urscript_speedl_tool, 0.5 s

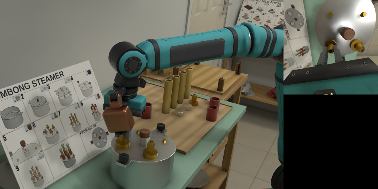R -14 549 1003, 1 100 0, 96 0 -29, 20. Camera 1514, 3 39 92, 100 -7 0

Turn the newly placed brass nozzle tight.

speedl(in_tool([-0.001, 0.000, 0.001, -0.01, -0.01, 2.03]), a=5)
rq_move(255)
